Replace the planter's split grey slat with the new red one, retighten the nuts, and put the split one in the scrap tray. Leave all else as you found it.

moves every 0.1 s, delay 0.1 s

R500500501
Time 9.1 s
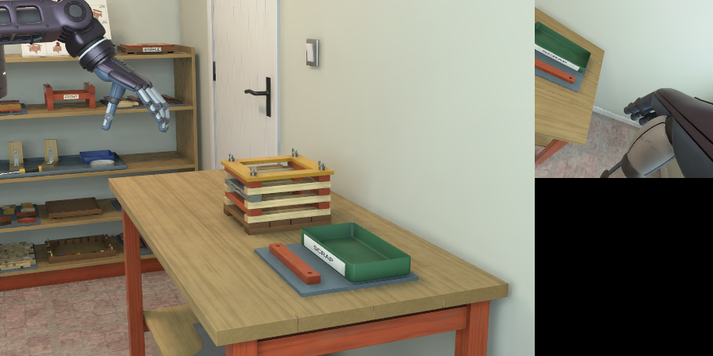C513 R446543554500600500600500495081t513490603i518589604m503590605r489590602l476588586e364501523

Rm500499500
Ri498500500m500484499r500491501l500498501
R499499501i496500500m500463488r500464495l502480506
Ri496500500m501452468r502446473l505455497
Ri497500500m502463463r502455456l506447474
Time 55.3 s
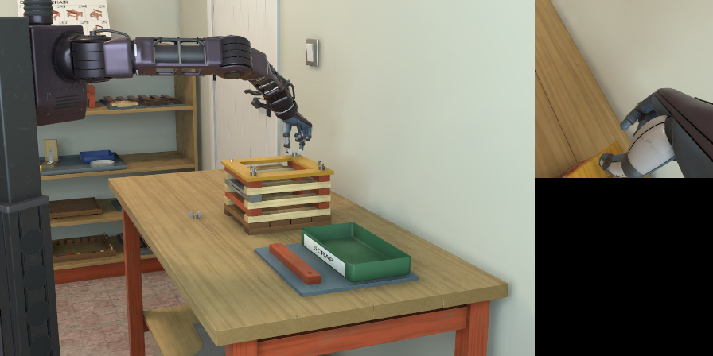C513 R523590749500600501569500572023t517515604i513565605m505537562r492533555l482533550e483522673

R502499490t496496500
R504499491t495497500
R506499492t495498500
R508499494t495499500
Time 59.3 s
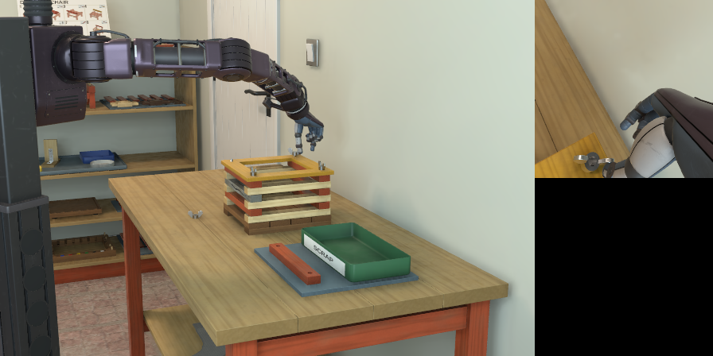C513 R531590746500600500569500572028t509510604i513565605m505537562r492533555l482533550e482524675

R495499511t503507500
R493499509t504507500
R492499508
R490499506t505504500
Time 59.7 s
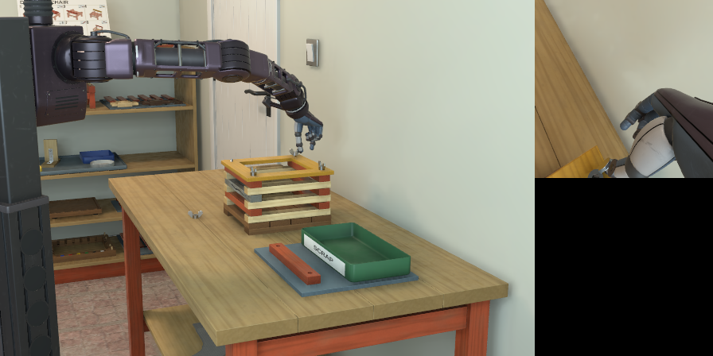C513 R531590750500600500569500572023t509515604i513565605m505537562r492533555l482533550e481524678

R488499504t506502500
R487499502
R487499499t506499500e502493496
R487499497t506497500e502492494
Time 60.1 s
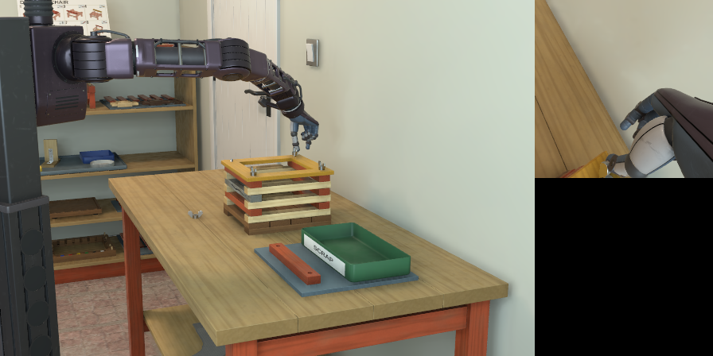C513 R528590751500600500569500572019t511519604i513565605m505537562r492533555l482533550e481523678

R488500494t504495500
R491500491t503493500
R494500489t500493501
R496499489t499492501
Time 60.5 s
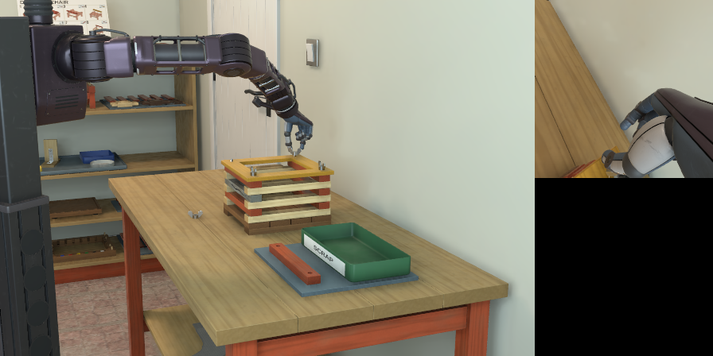C513 R524590750500600501569500572019t516519604i513565605m505537562r492533555l482533550e482521675

R498499489t497493501
R501499489t497494500
R504499489t496495500
R506499491t495496500
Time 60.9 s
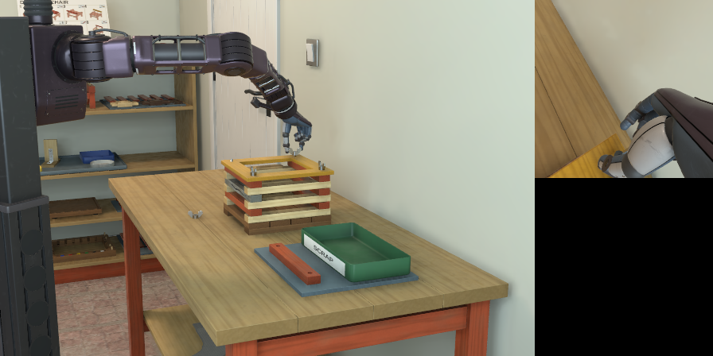C513 R523590746500600500569500572025t517513605i513565605m505537562r492533555l482533550e483520671

R507499493t495498500
R508499496t494499500
R508499497t494501500
R508499500
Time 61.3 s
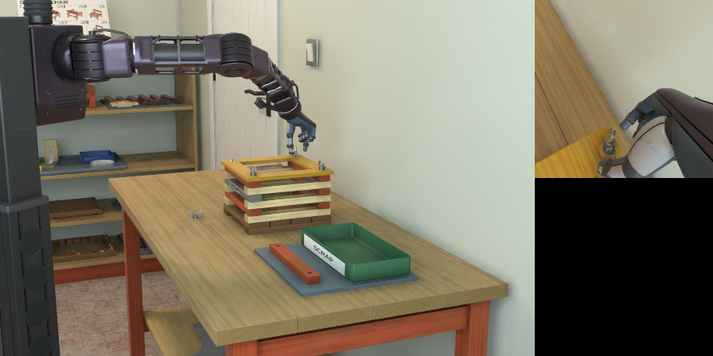C513 R526590743500600500569500572028t515510605i513565605m505537562r492533555l482533550e483521670

R507499501t495503499
R504499503t497504499
R501499503t502503500
hold
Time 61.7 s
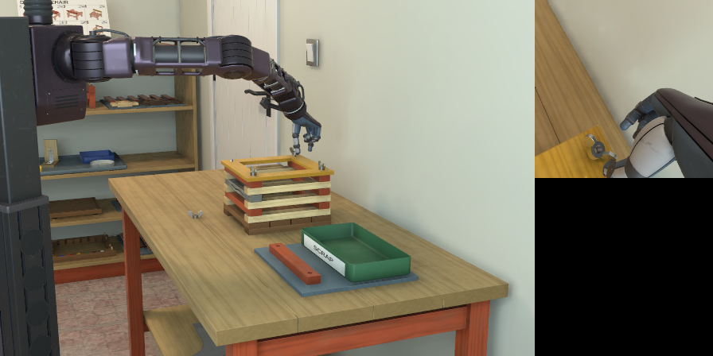C513 R529590743500600500569500572026t509512604i513565605m505537562r492533555l482533550e483522671

hold
R499499500t502501500
hold
Rt501500500
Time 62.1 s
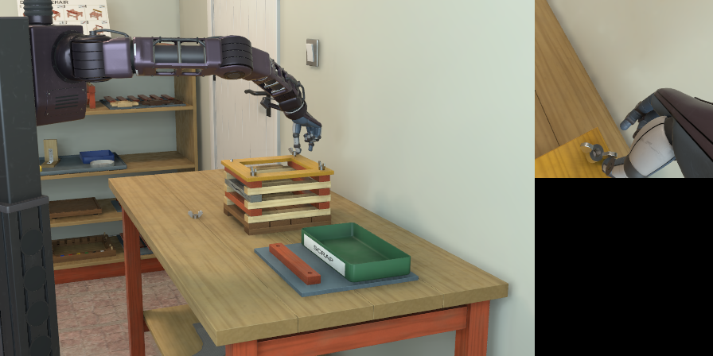C513 R530590744500600500569500572024t512514605i513565605m505537562r492533555l482533550e483522672

hold
hold
R496498498499496500500
R494498497499492500500t500506500i500494500
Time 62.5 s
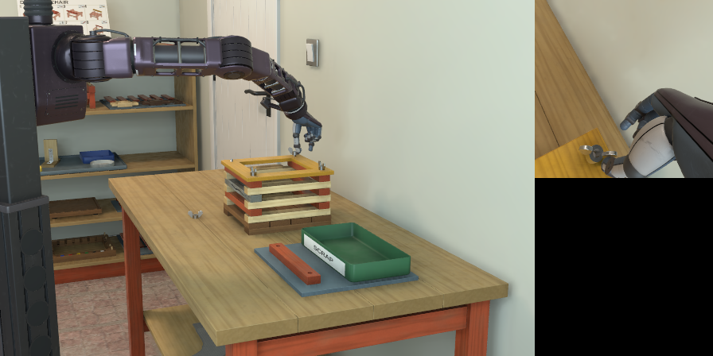C513 R530590744500600500569500572024t513514604i513565605m505537562r492533555l482533550e483522672

R492498496500489500500t500503500i500496500
R491499496500488500500t500506499i500493499m500500499r500501499l500500498
R492498496500489500500t500504500i500494500m500500501r500501500l501500500
R493498497500490500500t500504500
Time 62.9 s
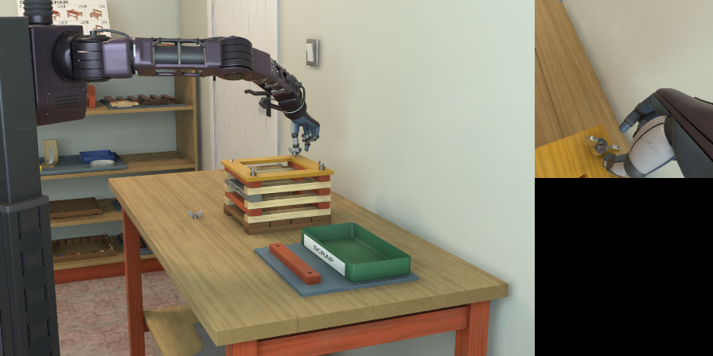C513 R528589743500600500560500580018t513518604i513560605m505537562r492534555l482533550e483522669

R495498498i500496500m500500501r500500501l500500501
Rt500504500i500496500
R498499499t500504500
Rt500504500i501495500
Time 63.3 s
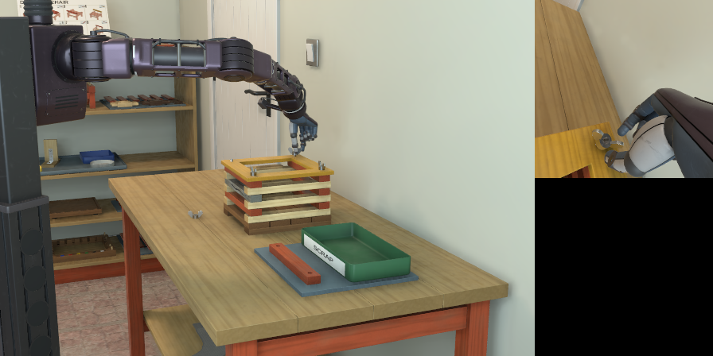C513 R526589742500600500552500585011t513522604i513555605m505537563r492534555l482533550e484523667

Rt500504500i501495500
Rt500504500i501495500
Rt499504500i500495500
Rt499504500i500495500
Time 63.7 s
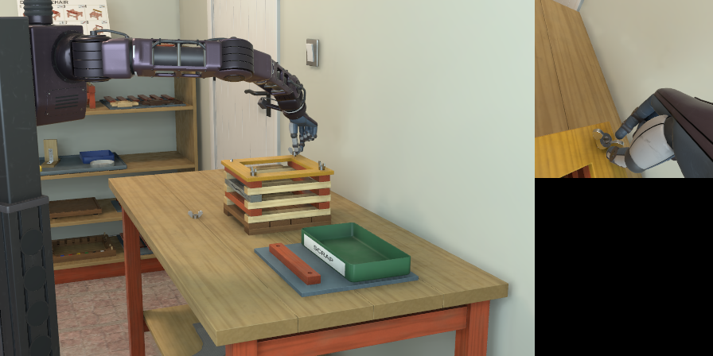C513 R526589742500600500553500585004t513527604i514549606m505537563r492534556l482533550e484523667

Rt499504500i500495500
R498499500500499499500t500505500i500495499
Rt500505500
Rt501503499i501496499
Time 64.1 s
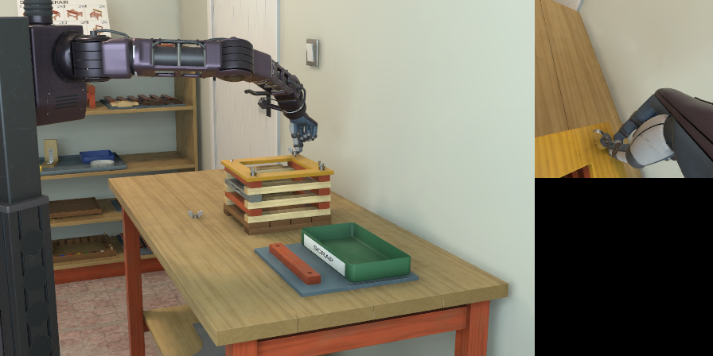C513 R526589742500600500552500585000t512530605i514545606m505537563r492534556l482533550e484523667

Rt501506498i501493498m500500497r500500498l500500498
hold
Rt501507498i501492497r500500497l501500498
Rm500500497l501500498
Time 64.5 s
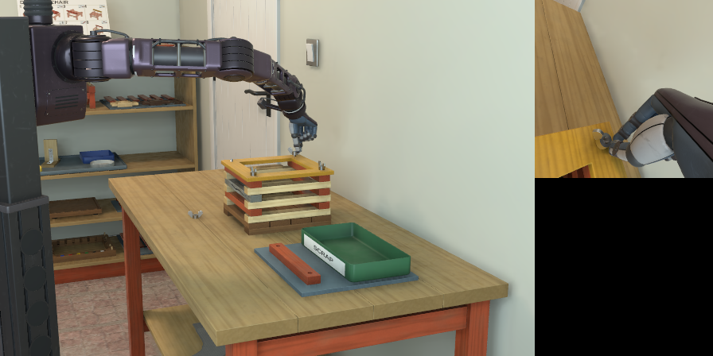C513 R526589742500600500552500586000t512531605i514543606m505537561r492534554l482533549e484523667

Rr500500498
Rm500500497r500500498l500500498
R499497500
R499494500
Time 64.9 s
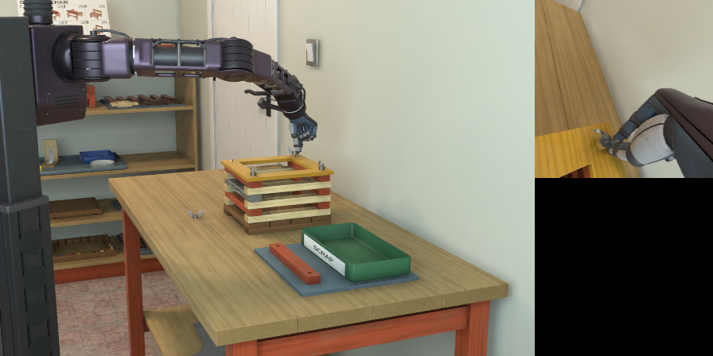C513 R526589742500600500552500586000t512531605i514543605m505537558r492534552l483533547e484523667

R499489500i501493498m500500499r499501498l500501499e501493499
R498485499e500490497
R498483499
R498485499
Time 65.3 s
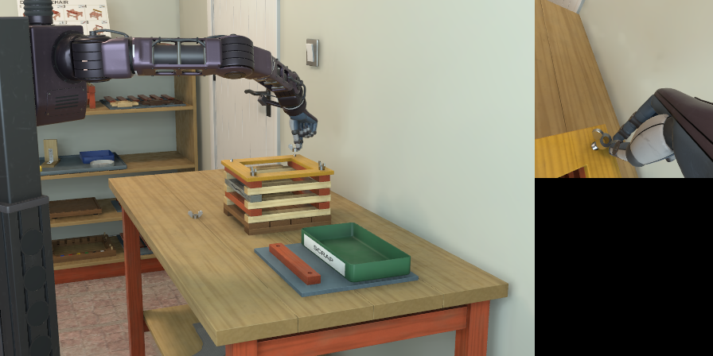C513 R526586742501600500552500585000t512531605i514543606m505537556r491535550l482534546e484521666

R498490500
hold
hold
hold
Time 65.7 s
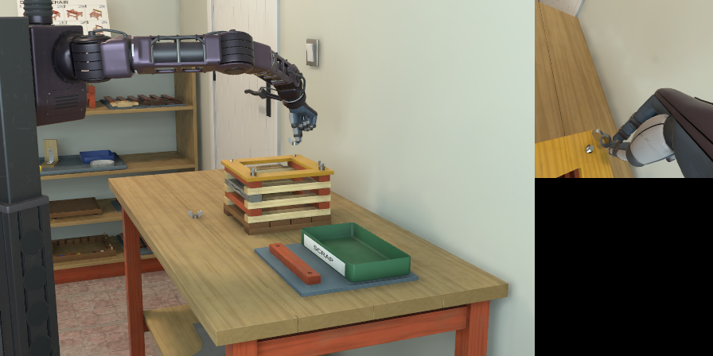C513 R526582742500600500552500585000t512531605i514543605m505537556r491535550l482534545e484519665

R498491499
R493484498500499500500
R476484492500495501500
R456492485500490501500
R443499479500487501500
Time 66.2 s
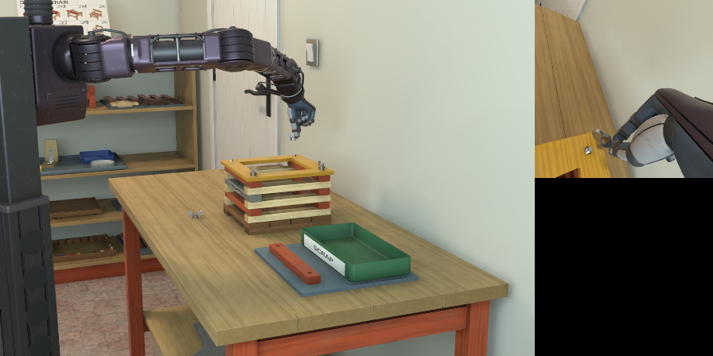C513 R523578741500600500550500587000t512531605i514543605m505537556r491535550l482534545e484517662

R438502478500486500500e499498463
R437503479500485501500e497498465
R437503479500485501500e496499470
R437504479500485501500
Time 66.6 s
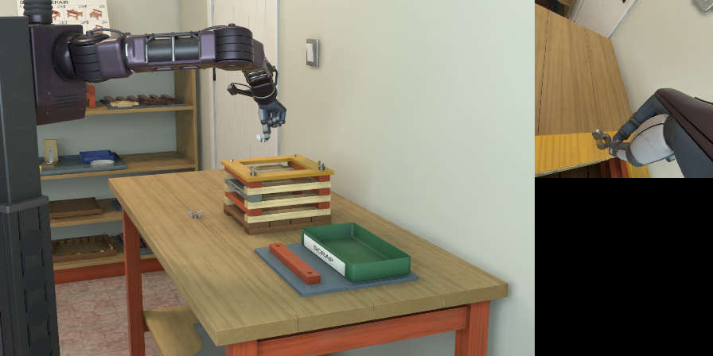C513 R501578734500600500534500594000t512531605i514543605m505537556r491535550l482534545e484515648

R438503479500485501500
R437503479500485502500
R437505479500485502500
R441511480500486501500
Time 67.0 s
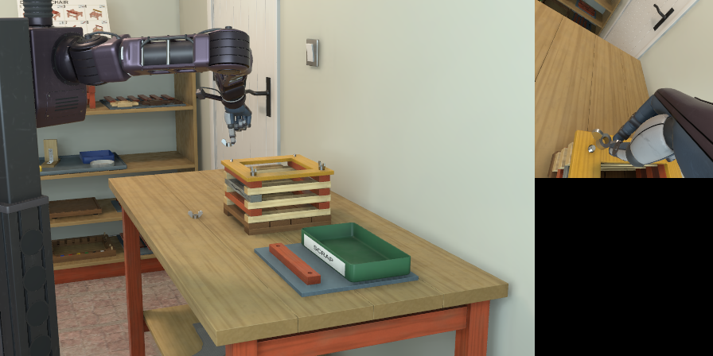C513 R478580726500600500515500599000t512531605i514543605m505537556r491535550l482534545e482517639

R446521482500487501500
R457535486500490501500
R465549489500492501500
R470556491500493501500
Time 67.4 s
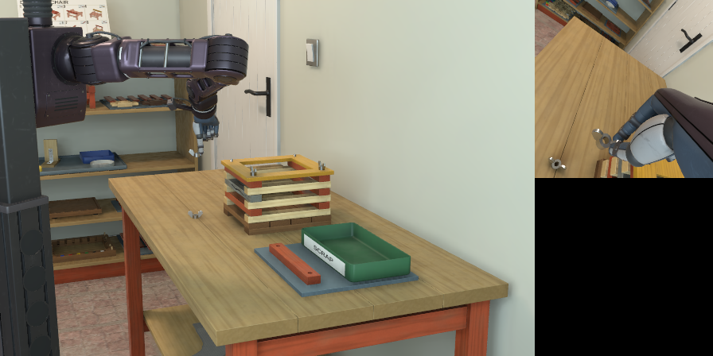C513 R458587719499600500499500600000t512531605i514543605m505537556r491535550l482534545e481521636

R472558491500494501500e502527519
R474557491500494500500
R476555492500494500500t502508497i501494498
R483549495
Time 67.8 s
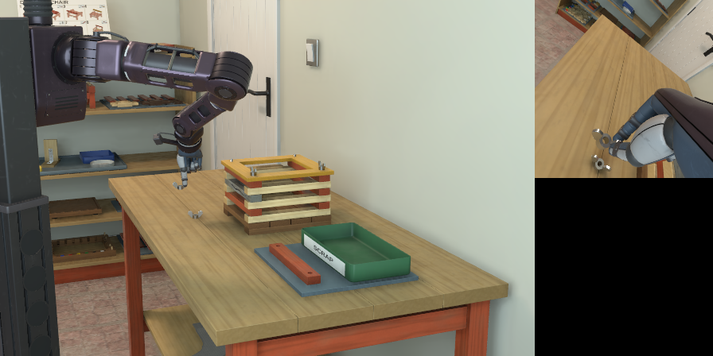C513 R447609716498600500491500600000t512531605i514543605m505537556r491535550l482534545e482532643

R490542497500498500500
R496529499
R499517500t501506499i501496499
Rt500502500i500499500
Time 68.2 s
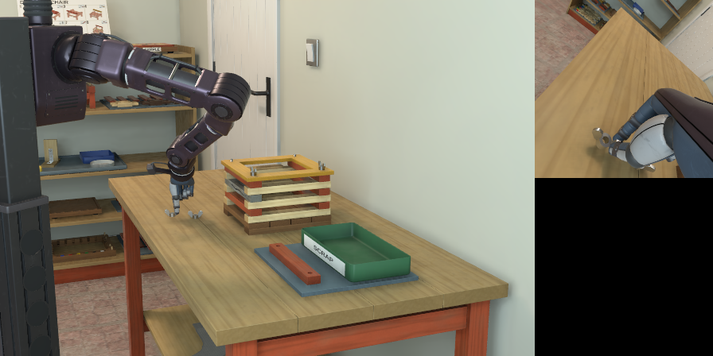C513 R443625714498600500487500599000t513531604i514543605m505537556r491535550l482534545e481543648

Rt500499500i500501500
Rt500497499i499503500
R499500500t500495499i499505500
Rt500491499i498515499m500500503r500500502l500500501
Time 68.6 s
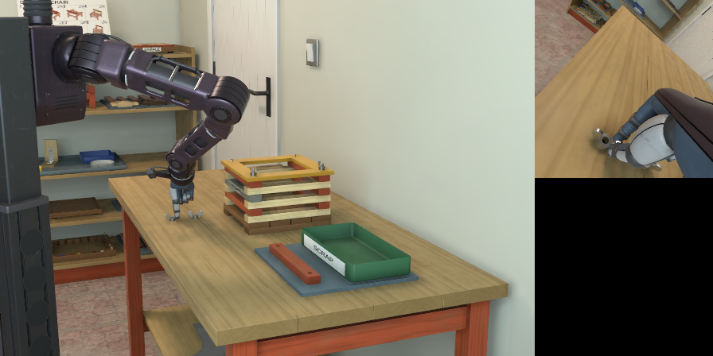C513 R443627714498600500487500599000t512529605i514543605m505537556r491535550l482534545e480544648

Rt500491500i498516499m500500504r500500503l500500502
Rt500497500i499509499m500500505r500500503
Rt500502501m500499503r500500503
Rt500503500i500499500m500500502l500500501
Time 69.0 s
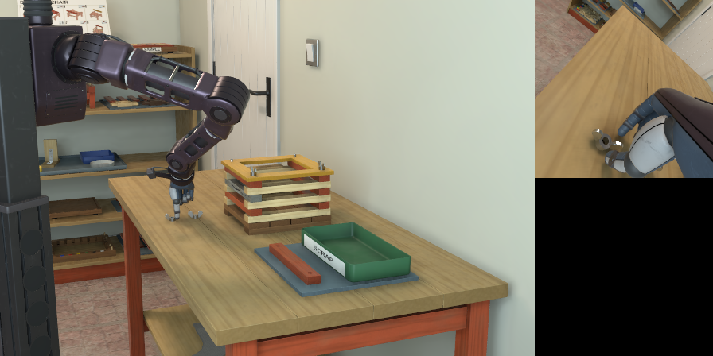C513 R443627714498600500487500599013t512521604i512556605m506537560r491535552l482534547e480544648

Ri500498500l500500501
Rm500500501r500500501l500500501
Rr500500501
hold
Rl501500501
Rr500499501
hold
Rl500499501
R500500501
hold
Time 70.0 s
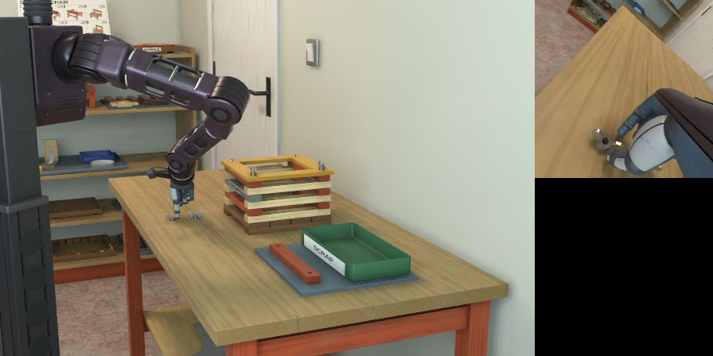C513 R443627714498600500487500599009t512524604i513555605m506536562r491534556l482534549e480544648

hold
hold
R499492500
R500484500t500494500i500507500
R504471499500501500500t500490500i500510500
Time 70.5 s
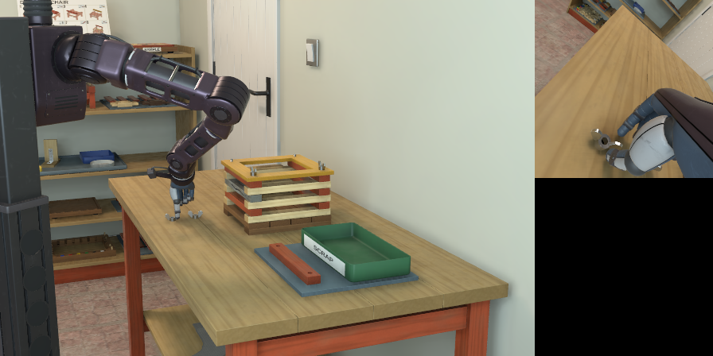C513 R443627714498600500487500599009t512524604i513555605m506536562r491534556l482533550e480544648

R509462499500503500500
R516453498500506500500e503467479
R522450497500507500500e501463475
R526447496500509499500e497466470
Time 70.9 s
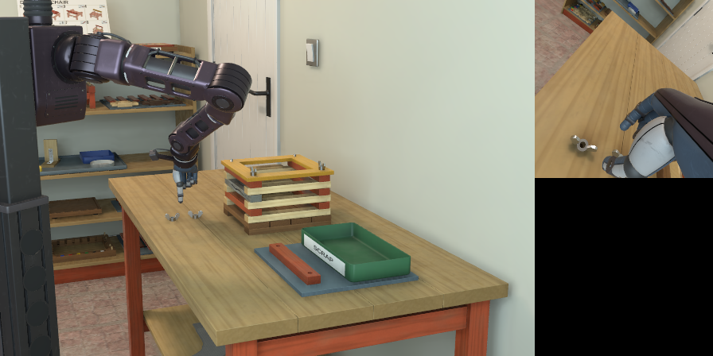C513 R446613714498600500491500600023t512515604i513564605m506536562r491534556l482533550e482535642

R528447496499509499500
R527447497499509500500
R528450497500509500500
R534459496500512500500
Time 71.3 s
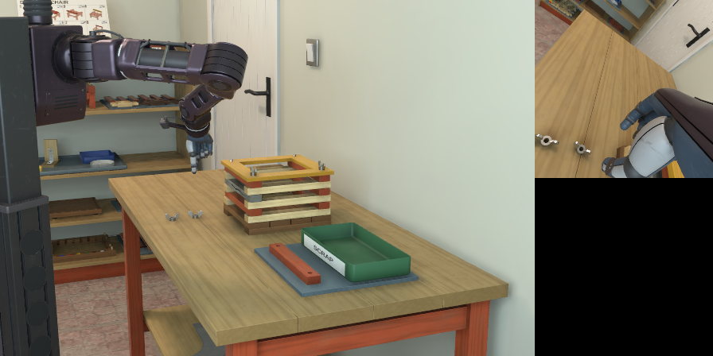C513 R457593712498600500502500600024t512514604i513565605m506536562r491534556l482533550e479524631

R542472494499514500500
R550486493499517500500
R556495493500518500500
R558499492500519499500
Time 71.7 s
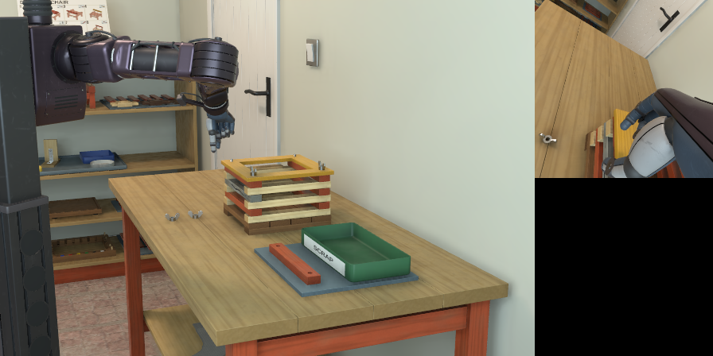C513 R473581709498600500520500598024t512514604i513565605m506536562r491534556l482533550e476522622

R558500492499519499500
R558500492499520499500
R558500493500520499500
R559500493500520499500
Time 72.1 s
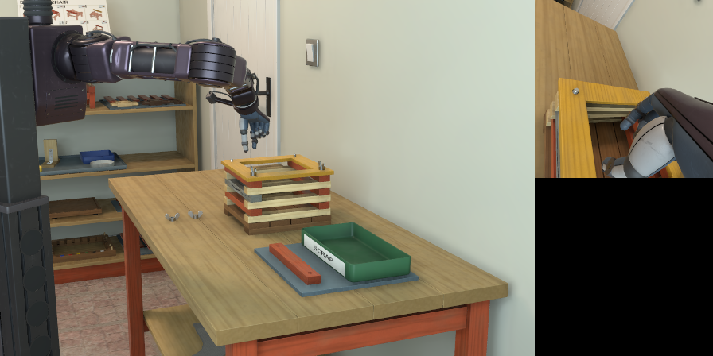C513 R495581706498600500544501590024t512514604i513565605m506536562r491534556l482533550e475522620

R558500493500519499500
R558500492499519499500
R558500492499519498500
R558500493499520498500
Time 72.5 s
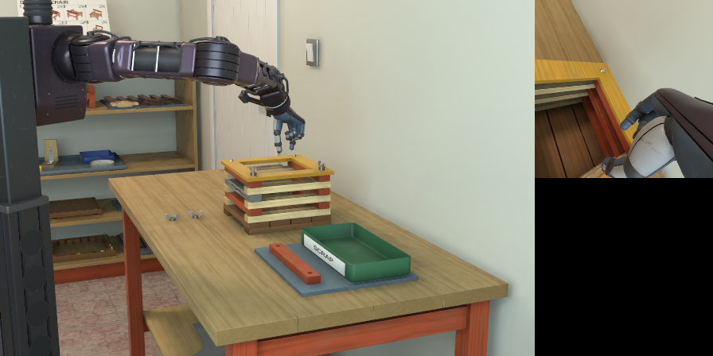C513 R518581702498600500565501576024t512514604i513565605m506536562r491534556l482533550e477521625

R556501494500519498500
R541506496500514499500
R523512497500508499500
R508510499
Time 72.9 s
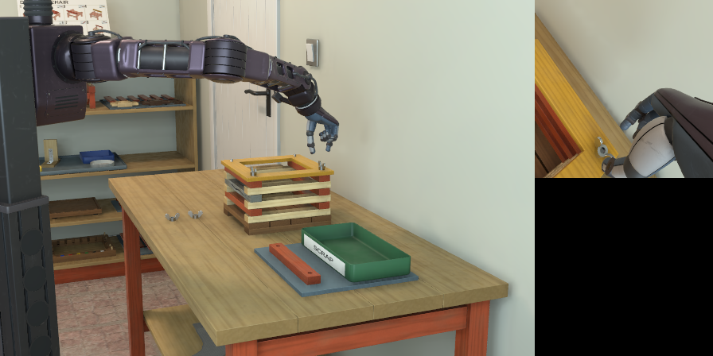C513 R539582699499600500581501558024t512514604i513565605m506536562r491534556l482533550e480521634

R502505500
hold
hold
hold
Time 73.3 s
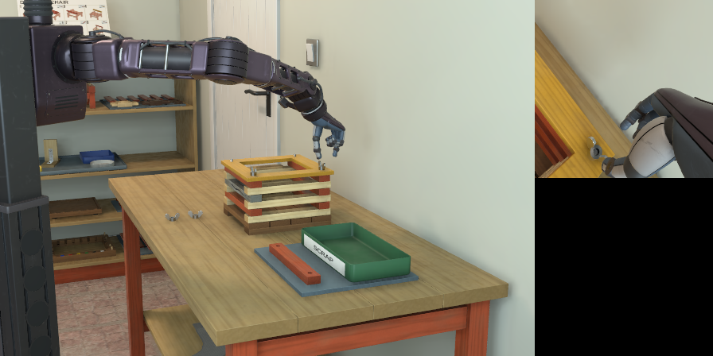C513 R541585699500600500583500556024t512514604i513565605m506536562r491534556l482533550e481522636

hold
hold
R498499500
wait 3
R499503501
R499507501
R499511501
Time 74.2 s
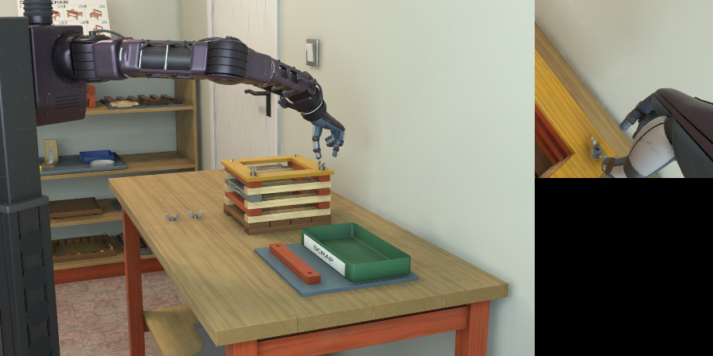C513 R541585699500600500583500556024t512514604i513565605m506536562r491534556l482533550e481522636

R499512500
R499511500
R499509499
R500505499
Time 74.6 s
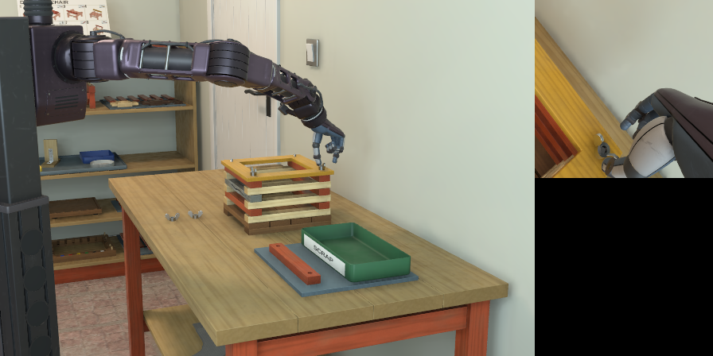C513 R541589699500600500583500556024t512514604i513565605m506536562r491534556l482533550e481523637

R502502499
R503500499
R504499499
R504499500
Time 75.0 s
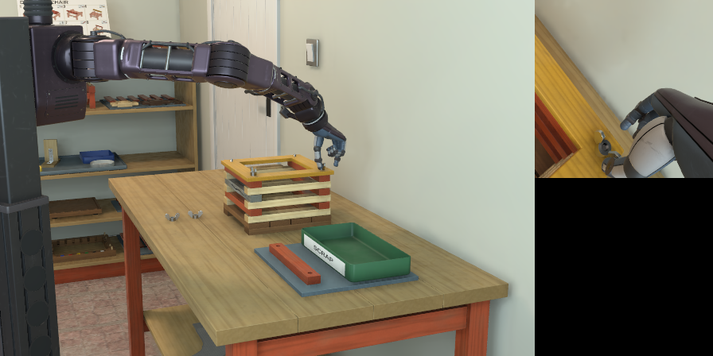C513 R542591699500600500583500556024t512514604i513565605m506536562r491534556l482533550e482524638

R503499501
R503499501
R504499501t499503500
Rt499504500
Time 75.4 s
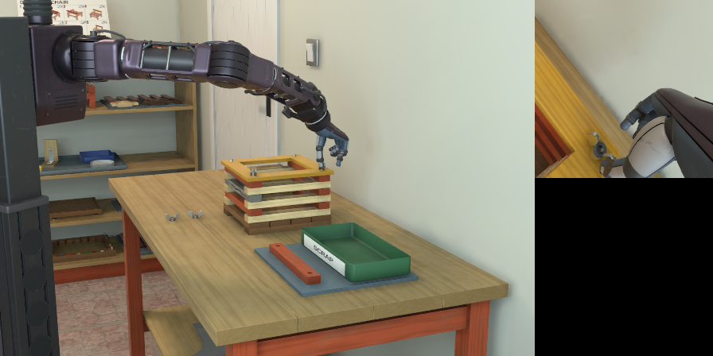C513 R544591699500600500583500556027t514511604i513565605m506536562r491534556l482533550e482524639

R503499502t498506500
R503499502t498507500
R503500503t497508500
R503500504t497509499
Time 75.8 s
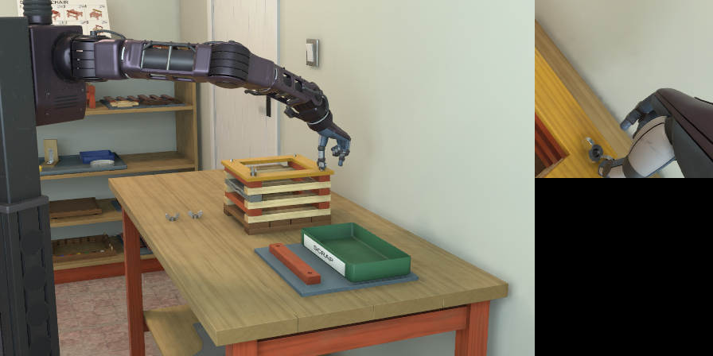C513 R545591699500600500583500556028t514510605i513565605m506536562r491534556l482533550e482524640

R503499504
R502499504t499508499
R501499504
Rt501506500
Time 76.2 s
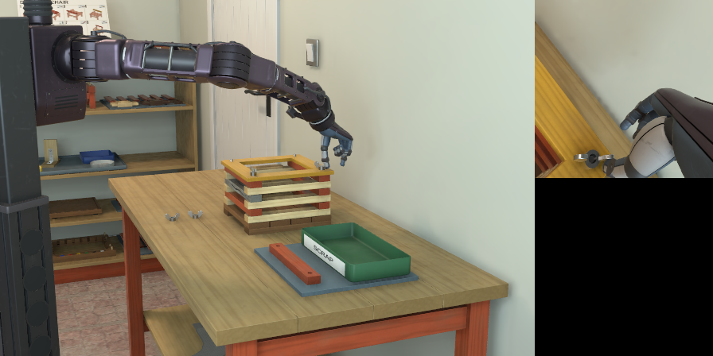C513 R546591700500600500583500556024t510514604i513565605m506536562r491534556l482533550e483524642

Rt502505500
hold
Rt503504500
Rt503503500
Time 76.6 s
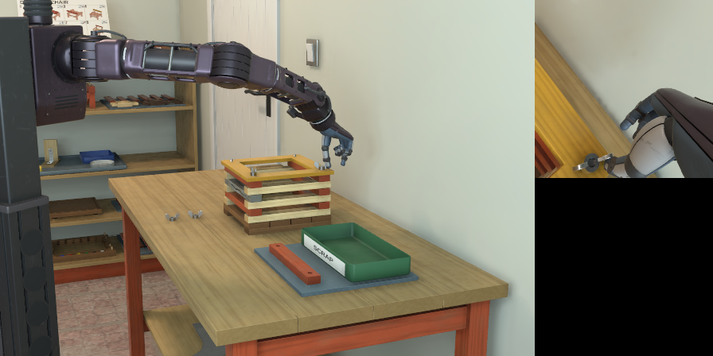C513 R547591701500600500583500556022t511516605i513565605m506536562r491534556l482533550e483525643

hold
Rt503502499
Rt503501499
R500499503
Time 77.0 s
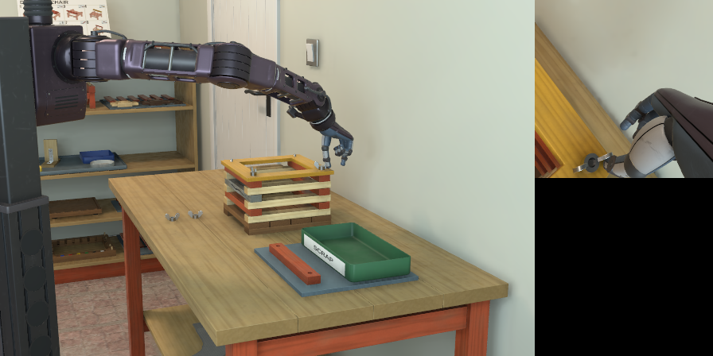C513 R547591701500600500583500556021t511517605i513565605m506536562r491534556l482533550e483525643

R500499504t503500500
R500499507
R500499508t503501500
R499499509
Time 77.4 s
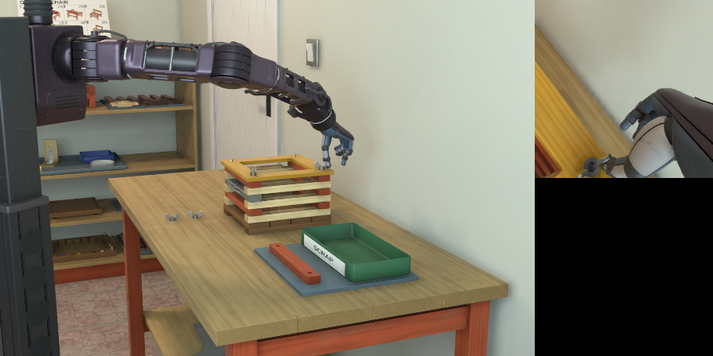C513 R547591702500600500583500556023t512515604i513565605m506536562r491534556l482533550e483525644

R497499510t504502500
R494499510t504502500
R492499509
R490499507
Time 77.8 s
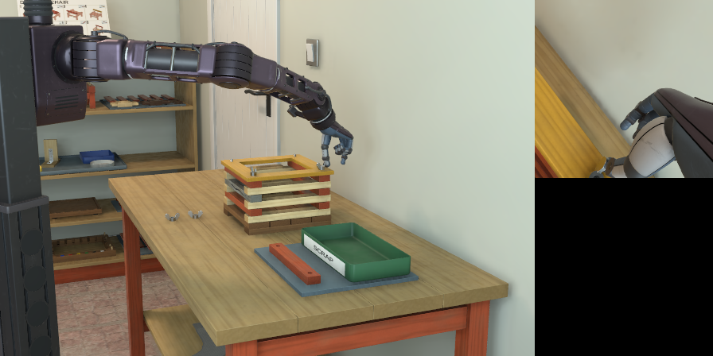C513 R547591705500600500583500556024t512514604i513565605m506536562r491534556l482533550e483525646

R488499505
R487499503
R488500500t504498501
R488500497t503496501
